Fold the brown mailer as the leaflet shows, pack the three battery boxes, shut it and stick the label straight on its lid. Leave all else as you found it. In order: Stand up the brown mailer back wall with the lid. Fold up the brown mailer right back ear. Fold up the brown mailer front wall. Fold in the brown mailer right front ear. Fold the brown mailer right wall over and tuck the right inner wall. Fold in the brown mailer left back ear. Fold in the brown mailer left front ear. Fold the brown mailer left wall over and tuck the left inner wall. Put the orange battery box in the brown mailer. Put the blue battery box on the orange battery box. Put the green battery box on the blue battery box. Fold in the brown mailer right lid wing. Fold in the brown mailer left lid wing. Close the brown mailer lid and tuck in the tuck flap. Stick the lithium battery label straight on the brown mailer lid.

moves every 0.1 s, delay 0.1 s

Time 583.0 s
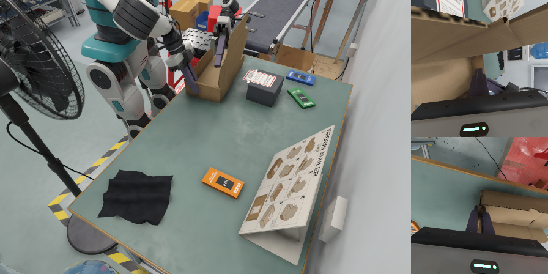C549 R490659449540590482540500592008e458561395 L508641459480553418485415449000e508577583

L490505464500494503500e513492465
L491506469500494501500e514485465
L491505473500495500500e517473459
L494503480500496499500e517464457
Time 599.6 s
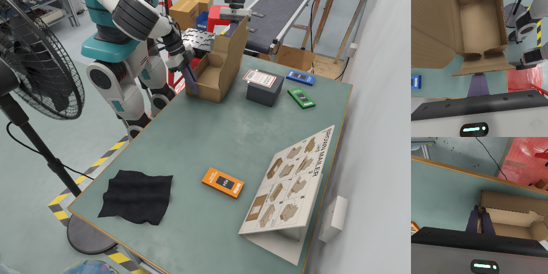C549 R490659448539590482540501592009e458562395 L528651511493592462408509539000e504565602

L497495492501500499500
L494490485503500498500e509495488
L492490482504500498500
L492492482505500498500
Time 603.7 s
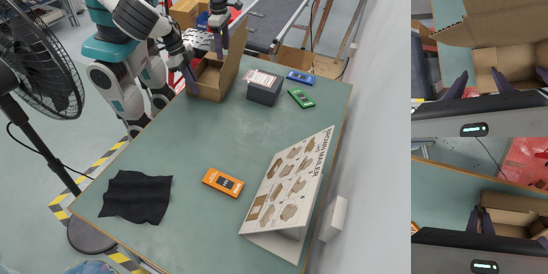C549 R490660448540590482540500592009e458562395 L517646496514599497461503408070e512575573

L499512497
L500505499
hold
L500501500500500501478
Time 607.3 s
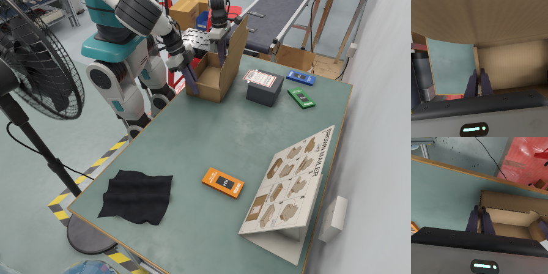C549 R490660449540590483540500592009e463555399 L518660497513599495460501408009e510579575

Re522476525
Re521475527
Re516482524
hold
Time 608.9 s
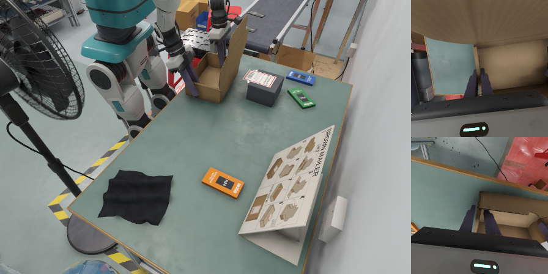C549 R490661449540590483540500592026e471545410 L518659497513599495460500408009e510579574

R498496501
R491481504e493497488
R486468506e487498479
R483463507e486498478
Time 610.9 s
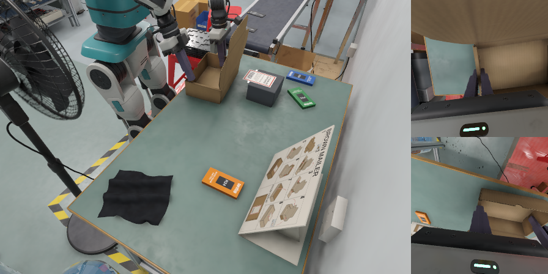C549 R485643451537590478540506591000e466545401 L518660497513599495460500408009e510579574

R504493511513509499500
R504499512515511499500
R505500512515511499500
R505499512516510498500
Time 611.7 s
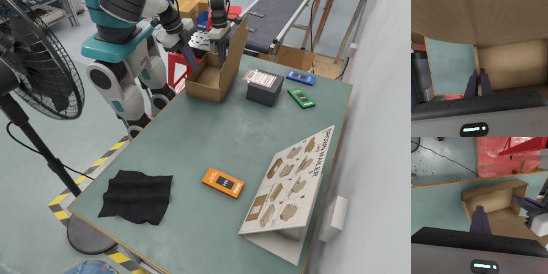C549 R489641461537593507565469569000e453550388 L518659497513599495460500408009e510579574

R505498512516510498500
R505498512516510498500
R505498513515510498500
R506498513515510499500
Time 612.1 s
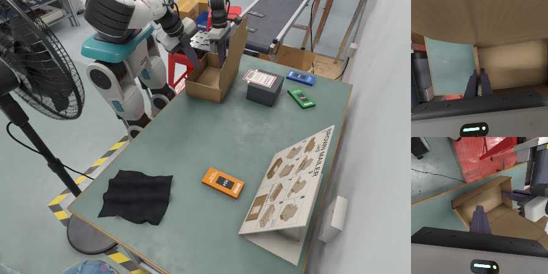C549 R491640467541588522574453549000e446555383 L518659497513599495460500408009e510579574

R506498513515510499500
R507498513515511498500
R507498514516511498500
R507498515516510497500
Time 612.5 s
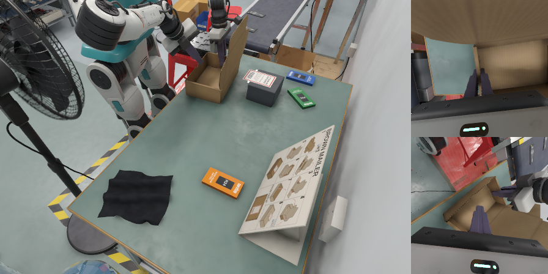C549 R494639472547581534579444524000e439562381 L518659497513599495460500408009e510579574

R507499516515510497500
R508499518515510497500
R510500521515510496500
R511502526515510494500
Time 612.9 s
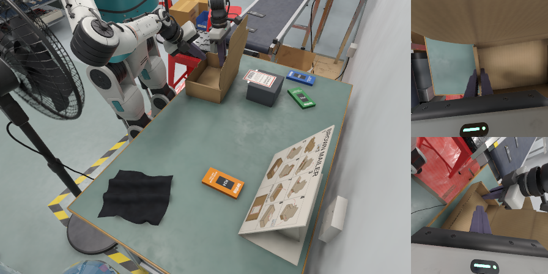C549 R497639481556570544578438499000e434574383 L518659497513599495460500408009e510579574

R512503530514510493500e491539519
R513504534513509492500
R515505536513509492500
R514506537513509492500
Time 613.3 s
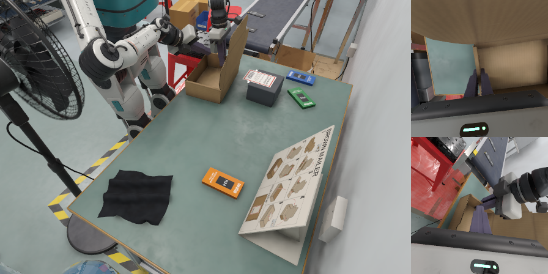C549 R503641495569554548570433475000e430592393 L518659497513599495460500408009e510579574

R512504532511508492500
R506502518
hold
R501500500500500499500
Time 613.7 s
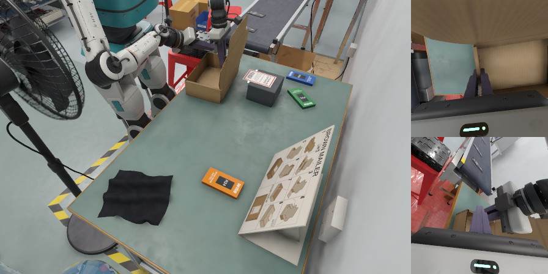C549 R506642503576545547563432463000e426602403 L518659497513599495460500408009e510579574

hold
hold
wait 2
R500499501
hold
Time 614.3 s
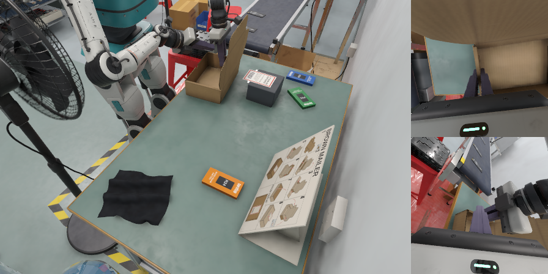C549 R506642504576544547563431463000e425602403 L518659497513599495460500408009e510579574

hold
R500503499 L500501500500500500506
R499507497 L500502500
R499510498 L500503500
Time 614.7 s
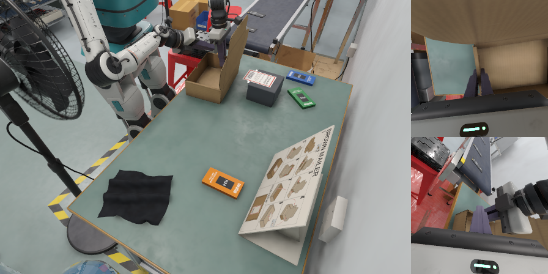C549 R506643503576544547563431463000e425602403 L518660497513599494460500408009e510579574

R500510499 L500503500
R500510499 L500504500
R499511497 L500506500
R498515496 L500507500
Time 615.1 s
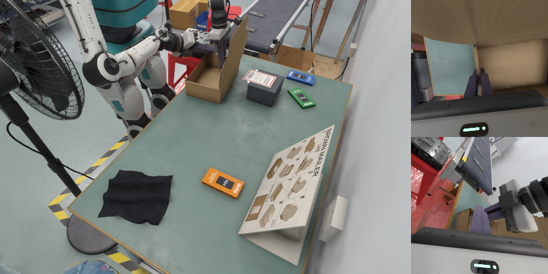C549 R506645503577542548562431463000e423603404 L518660497513599495460500408009e509579574

R498517495 L500507500
hold
hold
hold
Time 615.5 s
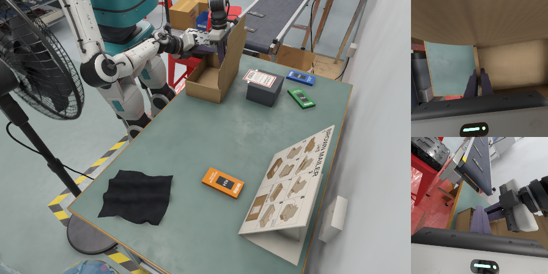C549 R506646503577541549561430462000e421604404 L518661497514599495460500408009e509580574

hold
Re505498499
Re513494496
R499515496e523488494
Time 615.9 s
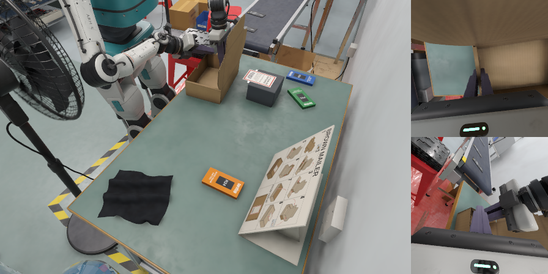C549 R506646503577540549560430462000e423603403 L518661497514599495460501408009e509580574

Re529484493
Re531481494
Re532480496
Re533479499
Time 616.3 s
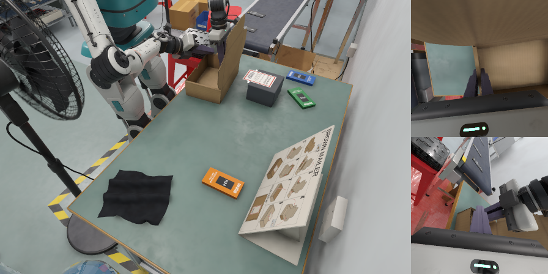C549 R506646503578540548560430462000e435596401 L518661497514599495460500408009e509580574

Re534479501
Re534478504
Re531479506
hold
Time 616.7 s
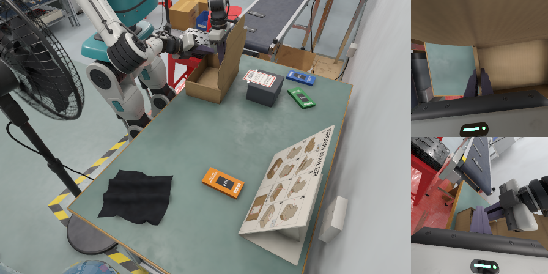C549 R506646503578540548560430462000e448587402 L518661497514599494460500408009e509580574

hold
R499506497e507493501 L500505500500500501490
R500496499
R500487500
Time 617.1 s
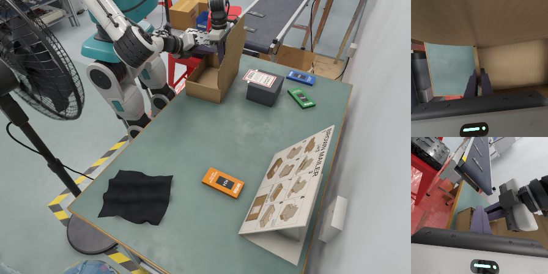C549 R506645502577543548562431463000e451584402 L518661497513599494460500408009e509580574

R500481500499499502500 L500506500
R496486485495495505500
R491492469491491508500e504452472
R487495461489489510500
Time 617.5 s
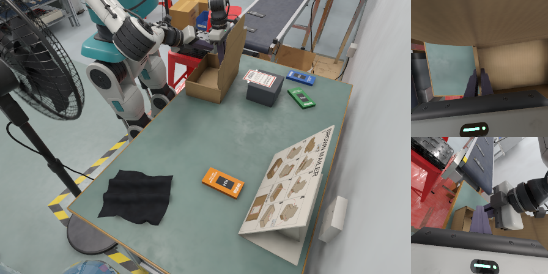C549 R504639496570551549569433472000e453572395 L518661497513599494460500408009e509580574

R486496459488489511500e494443471
R485496458489490512500e489445475
R485496457491493513500e484451479
R487497462495501513500e481466482
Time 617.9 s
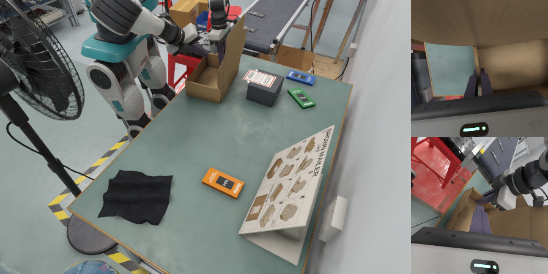C549 R497637478553570548581442493000e448549384 L518661497513599494460500408009e509580574

R490498469499510513500e480484485
R492499475501514511500e482497490
R494500480502516510500e486500492
R495501483503517509500e489503495
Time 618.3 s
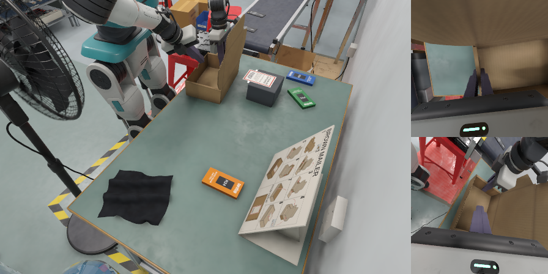C549 R494636467549578539587457477000e441545379 L518661497513599494460500408009e509580574

R496501486503517508500e492503496 L499505499
R496500487504517507500e492502496 L493503492500503500500
R496500488504517507500e492504496 L488501486500505500517
R496501488504517507500e493505497 L489501488500505501500
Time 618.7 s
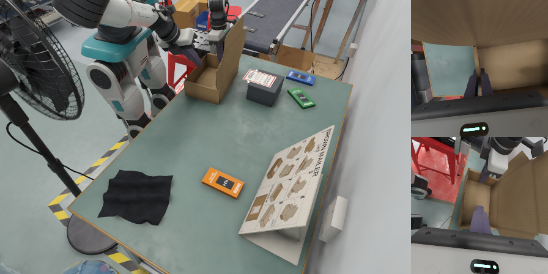C549 R492636461549581531582469452000e437547377 L516661494513599494457500410009e510581572

R496501489504517506500e495505499
R496500490504517506500 L499501500
R496500490504517506500 L499498500500500500500
R496501489504517506500 L498485501
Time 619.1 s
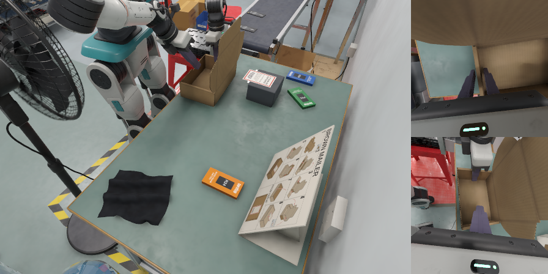C549 R490636456548584523569480431000e434549376 L514660492513599494456500410026e510580571

R496501489504517506500 L497471502
R495500490504517507500 L496465503
R495500490504517507500 L496468502501500500474
R496501490504517506500 L497480500504500499500
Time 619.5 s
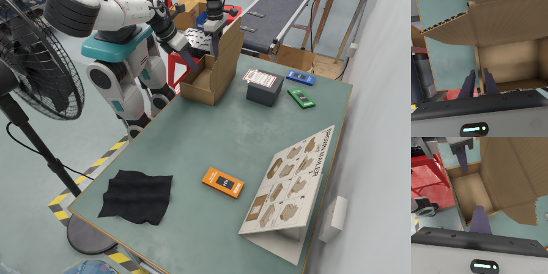C549 R488636452545588517551490414000e432550375 L513647493513599494456500410026e512576572

R495501490503517506500 L497493498506500497500
R495500490504517507500e500498500 L498499497
R495500491504517507500e500497499 L500501499502500499500
R495501490504518506500e498499499 L501505500
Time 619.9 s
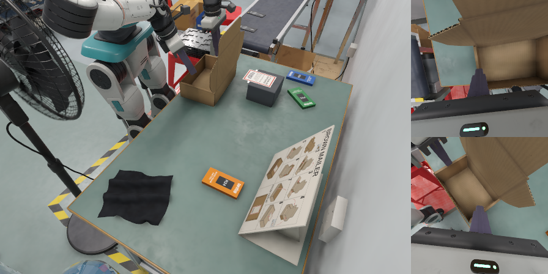C549 R486636447539591511527500404000e432550375 L512645493516599500456507411000e513575567

R495501490504517506500 L500509500
R495501490504517507500 L499510500e499501500
R495500491504517507500 L500510500
R495500490504517506500 L501509500
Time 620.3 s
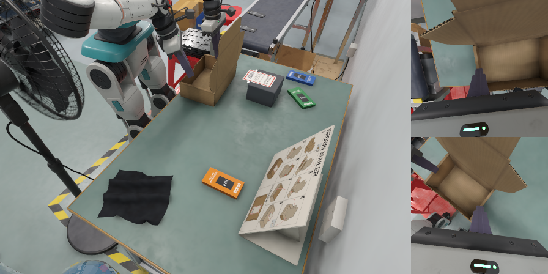C549 R484636443532594507501507400000e430549374 L512648492516599500456507411000e512576567

R494501490504517506500 L501512500
R495501491504517507500
R496501492503516506500 L501509501
R499500494502510504500 L501495501
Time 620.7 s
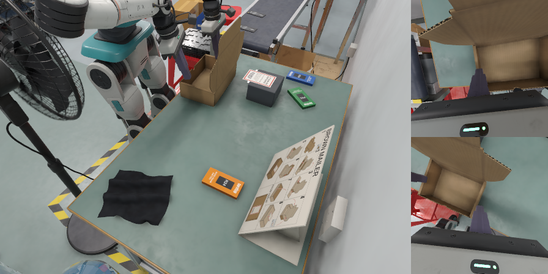C549 R481636439525597505475512404000e428550373 L512648492516599500456507411000e512576566

L501481501
L500480500
hold
L500499500
